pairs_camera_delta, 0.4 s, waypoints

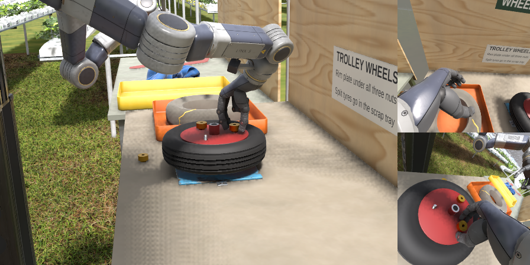R 89 -18 1250, 4 96 29, -66 -19 72, 32, tips 15 24 125, 24 70 125, 6 71 125, -10 41 66, -21 39 59. L 6 -251 1568, 32 87 -38, -92 20 -33, 65, tips 15 -7 124, 21 -87 125, 4 -87 126, -13 -87 122, -28 -89 109. Base. Camera 457, -3 -96 -29

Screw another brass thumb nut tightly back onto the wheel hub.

R: position x=+1 y=+0 z=+1 rotation rx=-0.8 ry=-28.9 rz=-8.6 grip=-24 thumb thumb_x=+1 thumb_y=+10 thumb_z=-2 index index_x=-1 index_y=-9 index_z=-1 middle middle_x=+0 middle_y=-8 middle_z=-1 ring ring_x=+0 ring_y=+0 ring_z=-1 little little_x=+0 little_y=+0 little_z=+0 | L: position x=+0 y=+0 z=+1 grip=-1 thumb thumb_x=+0 thumb_y=+0 thumb_z=+0 index index_x=+0 index_y=-1 index_z=+0 middle middle_x=+0 middle_y=-1 middle_z=+0 ring ring_x=+0 ring_y=+0 ring_z=+0 | base forward=+0 left=+0 turn_left=+0.0
